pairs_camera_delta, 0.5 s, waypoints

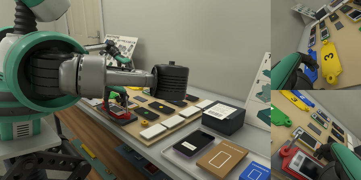R -86 73 879, 4 93 36, 77 -26 58, 64, tips 15 8 124, 24 86 126, 7 86 126, -10 41 66, -21 39 59. L -60 -96 1282, 17 95 27, -80 -2 60, 51, tips 15 -14 125, 24 -79 126, 7 -80 126, -10 -41 66, -22 -39 59. Base. Camera 437, -3 -93 -37

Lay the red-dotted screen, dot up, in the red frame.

R: position x=+68 y=-47 z=+17 grip=+13 thumb thumb_x=+0 thumb_y=-6 thumb_z=+0 index index_x=+0 index_y=+6 index_z=+0 middle middle_x=+0 middle_y=+6 middle_z=+0 ring ring_x=+0 ring_y=-1 ring_z=+0 little little_x=+0 little_y=+0 little_z=+0 | L: grip=+1 thumb thumb_x=+0 thumb_y=+0 thumb_z=+0 index index_x=+0 index_y=-1 index_z=+0 middle middle_x=+0 middle_y=+0 middle_z=+0 ring ring_x=+0 ring_y=+0 ring_z=+0 little little_x=+0 little_y=+0 little_z=+0 | base forward=+0 left=+0 turn_left=+0.0
